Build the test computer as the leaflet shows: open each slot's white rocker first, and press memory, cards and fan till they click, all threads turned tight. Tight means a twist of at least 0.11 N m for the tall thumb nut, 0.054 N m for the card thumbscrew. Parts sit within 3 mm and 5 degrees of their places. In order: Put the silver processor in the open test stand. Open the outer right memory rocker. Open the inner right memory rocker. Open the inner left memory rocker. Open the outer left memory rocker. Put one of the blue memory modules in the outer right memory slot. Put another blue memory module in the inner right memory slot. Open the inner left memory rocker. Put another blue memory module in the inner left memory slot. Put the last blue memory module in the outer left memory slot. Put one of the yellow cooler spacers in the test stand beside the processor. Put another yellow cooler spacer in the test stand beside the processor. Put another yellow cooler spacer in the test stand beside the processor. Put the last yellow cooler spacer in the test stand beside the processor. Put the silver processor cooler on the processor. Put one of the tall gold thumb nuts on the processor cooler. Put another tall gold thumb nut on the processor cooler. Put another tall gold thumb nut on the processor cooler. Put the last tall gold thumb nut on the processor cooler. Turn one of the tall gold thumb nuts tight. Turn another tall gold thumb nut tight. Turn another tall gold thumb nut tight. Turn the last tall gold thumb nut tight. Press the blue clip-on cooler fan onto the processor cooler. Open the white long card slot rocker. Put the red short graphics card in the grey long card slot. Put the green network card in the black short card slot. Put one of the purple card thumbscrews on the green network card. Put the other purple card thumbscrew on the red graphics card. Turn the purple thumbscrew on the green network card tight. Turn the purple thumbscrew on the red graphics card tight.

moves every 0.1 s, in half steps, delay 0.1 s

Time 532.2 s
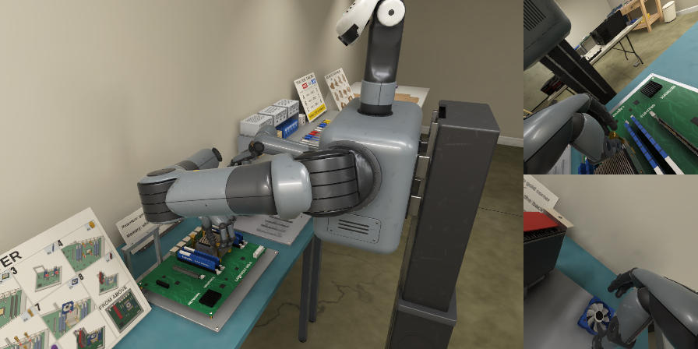C525 R477660582500600499411500545076t517500623i528593625m506593625r487541567e578619531 L467654463499600499412500547015t518470623i525438624m506438624r487458557e454579396

L504500498502390499500i500499500r500501506
L502498499502390499500t499501500r500501505
L502498499502388499500e505478402
L502500499501392502500r500500502
L502500499503404501500
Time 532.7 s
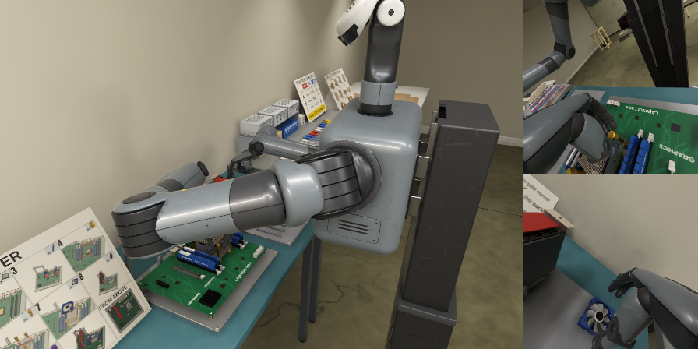C525 R477660582500600499411501545076t517500623i528593625m506593625r487541567e578619531 L467655463499600498415498447018t517470624i525436624m506436624r487460566e453577371

L504498500504416498500e516496441
L505498502502422499500e522530445
L505500502503422501500
L503500501503422501500
L503500501501416502500
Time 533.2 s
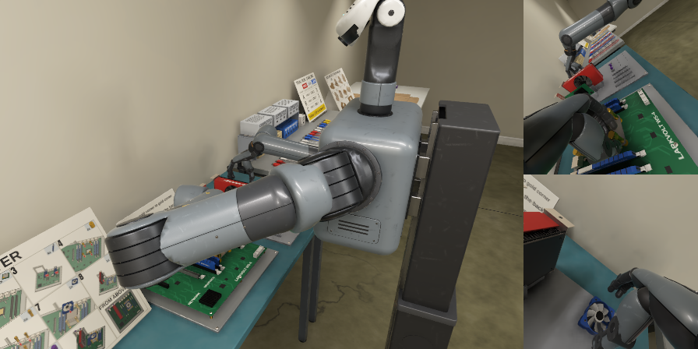C525 R477660582500600499411501545076t517500623i528593625m506593625r487541567e578620531 L467655463500600498480498402018t517471624i525436624m506436624r487460566e458580355

L504500503501402502500
L501498506502392504500
L500498504502388504500
L499498503502388504500
L499500503499390503500e530576588
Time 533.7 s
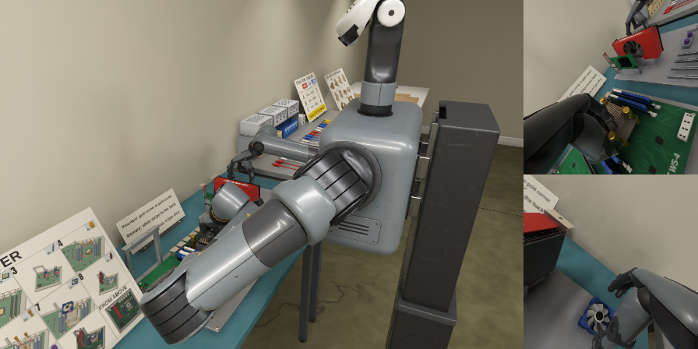C525 R477660582500600499411500545076t517500623i528593625m506593625r487541567e578620531 L468654464501600498567498425018t517471624i525436624m506436624r487460566e468604356

L500498504499396503500e524558595
L502498504499410503500
L503498501498436501500
L502498499498470501500
hold
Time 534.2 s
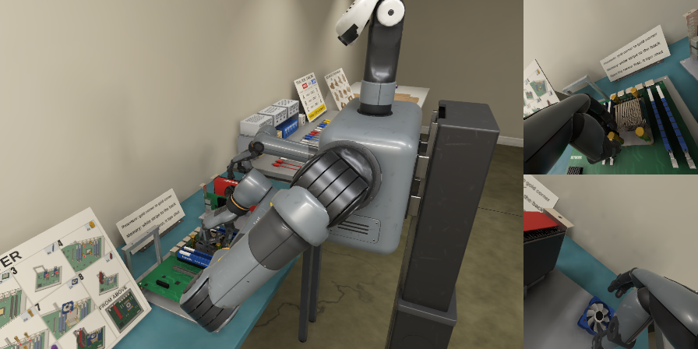C525 R477660582500600499411501545076t517500623i528593625m506593625r487541567e578620531 L468654464501600499600499502018t517471624i525436624m506436624r487460566e476620376

hold
L500500500
Lt500495500i500504500m500505500
L501502502
L500504500500502500500t500495500i500504500m500505500
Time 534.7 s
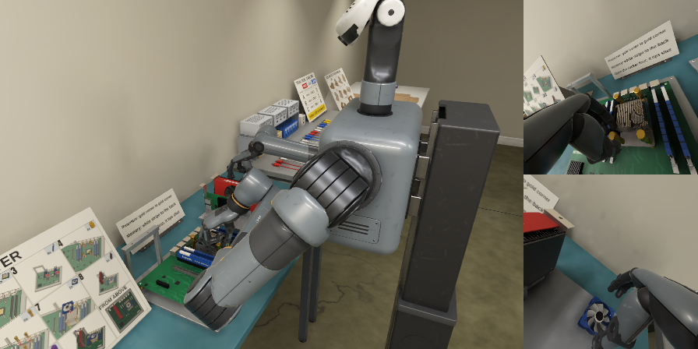C525 R477660582500600499411500545076t517500623i528593625m506593625r487541567e578620531 L468654464500600499600500505016t517470624i525437624m506437625r487460566e477621378

L500504500500504500500t500495500i500504500m500505500
L500504500500506500500t501500500i500504500m500505500
L500502500500508500500t500501500i500503500m500500499
L500502500500512500500t501493498m500502498
L502502499500520500500t501486495i500503498m500504497r500500497e486484480
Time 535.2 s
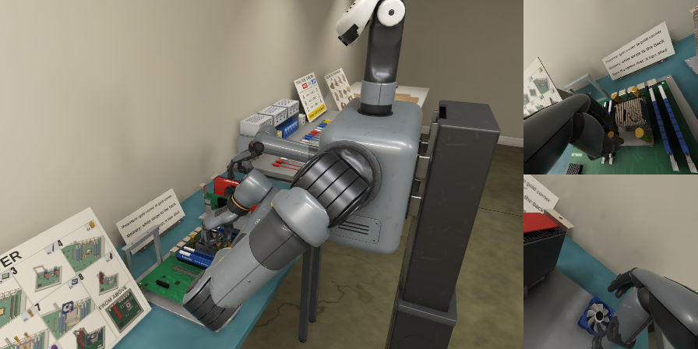C525 R477660582500600499411500545076t517500623i528593625m506593625r487541567e578620531 L468655464500600499600500501008t517467624i524442625m506443625r487460566e476620377

L502500499500544500500t501484495i500504498m500506498
L500500500500580500500t501489496m500505498r500500497
L499500498502602499500t501489497r500500497e461428410
L499500498502608499500t501487496i500505498m500506498r500500497
L499500498500610500500t501486496i500506498r500500497
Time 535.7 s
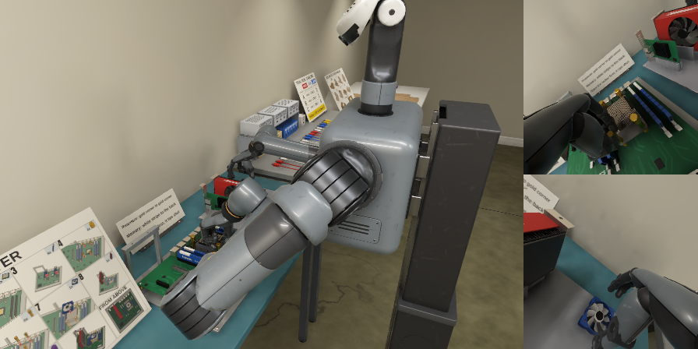C525 R477660582500600499411500545076t517500623i528593625m506593625r487541567e578620531 L468655464500600498585500448006t517464623i525442624m506443624r487460563e469609362

L499500498499610498500t501485495i499507498m500507497r500500497e467402451
L499500498501606497500
L499500498501596497500t500486495r500499498
L499500498501586497500
L497500499501578497500
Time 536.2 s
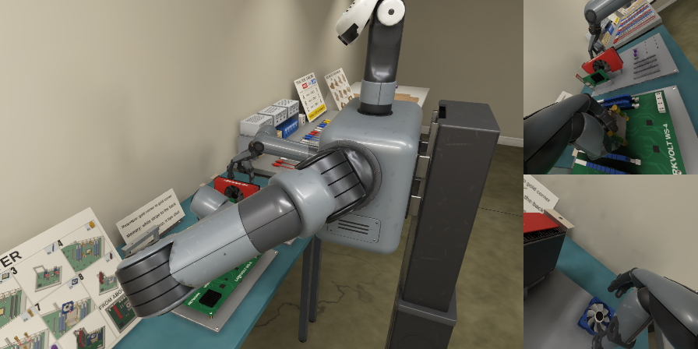C525 R477660582500600499411500545076t517500623i528593625m506593625r487541567e578619531 L468655463499600498503498400005t517464623i525442624m506443624r487459559e460584353

L497500499500574500500r500499499
L497500499500574500500
L496500500498584501500e489518550
L498500501499594498500
L498500501499602498500
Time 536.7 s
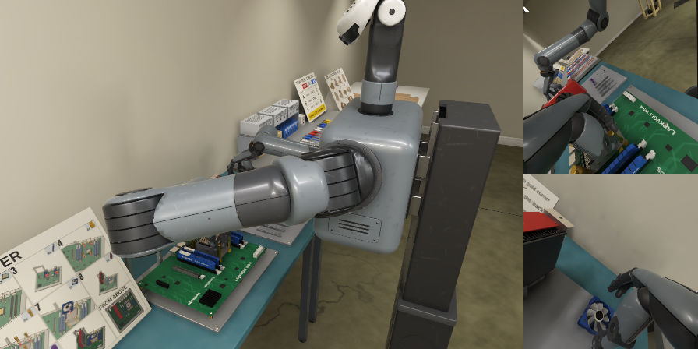C525 R477660582500600499411500545076t517500623i528593625m506593625r487541567e578619531 L467656463498600499434498425005t517464623i525442625m506442624r487458557e453573365

L498500501499608498500
L498498501497612499500e498514601
L501498502497612499500
L501500502498610501500e509492600
L501498502500610500500e512478592
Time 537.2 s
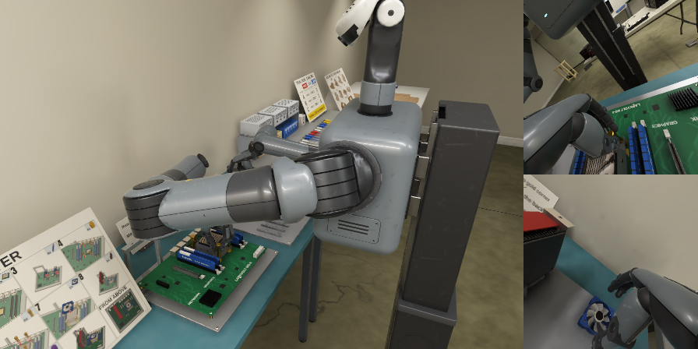C525 R477660582500600499411501545076t517500623i528593625m506593625r487541567e578620531 L467655463500600500401500515005t517464623i525442625m506442624r487458557e453579388

L500498500498602501500
L500500500498588501500
L500500500498556501500
L501500497498522501500
hold
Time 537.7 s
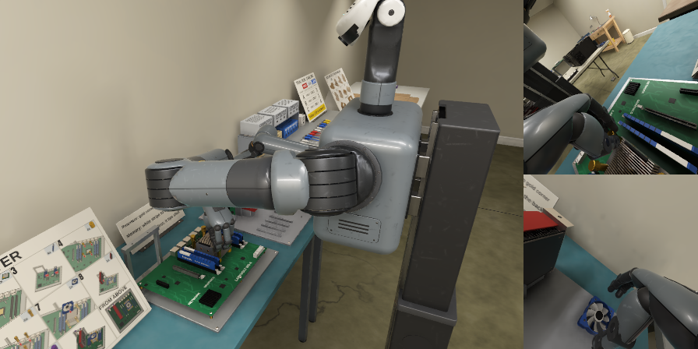C525 R477660582500600499411500545076t517500623i528593625m506593625r487541567e578620531 L467655464500600499444501583004t518463623i525442625m506442624r487458557e456576405

hold
L501500497500498500500t499488496m500506497r500499499
L501500497500496500500t500495499i500503499m500503499
L501498497500494500500t500501500i500499500m500499500r500501500
L501496497500490500500r500501501
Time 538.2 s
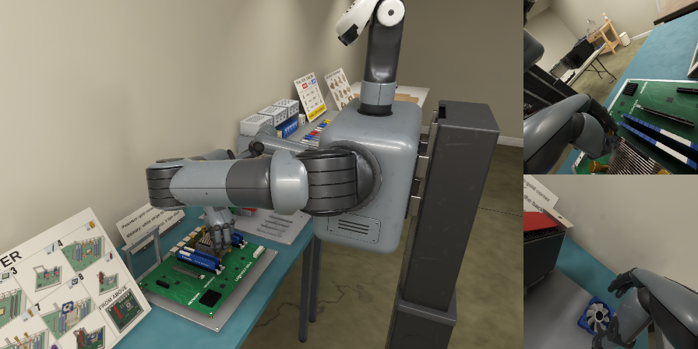C525 R477660582500600499411500545076t517500623i528593625m506593625r487541567e578620531 L467655464500600499445501584005t517464623i525442625m506443624r486457556e456576405

L500496500500482500500t500502500i500498500m500498500
L500494500500470500500t501502500i500497500m500497500e495494485
L499496498501438502500t501504500i500496500m500496500
L501498497501406502500t501503500
L500500496502392499500m500497500r500500501e485504418
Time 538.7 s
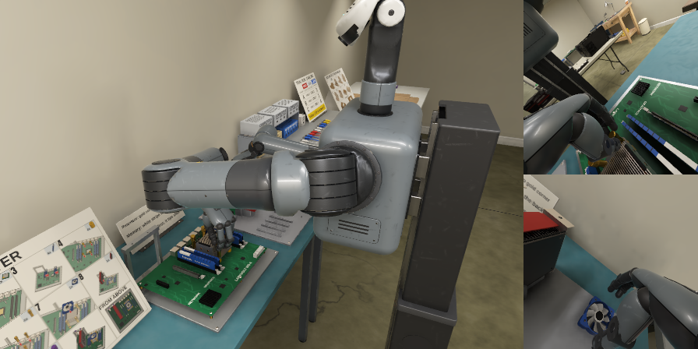C525 R477660582500600499411500545076t517500623i528593625m506593625r487541567e578620531 L467654464499600499424500565012t517467623i525438625m506439624r487458557e455576401

L500500496502390499500i500499500r500501505
L502500499502390499500t500501500r500501505e492490406
L502500499502390499500r500501506
L502498499502390499500r500501505
L502500499502392499500e508470416
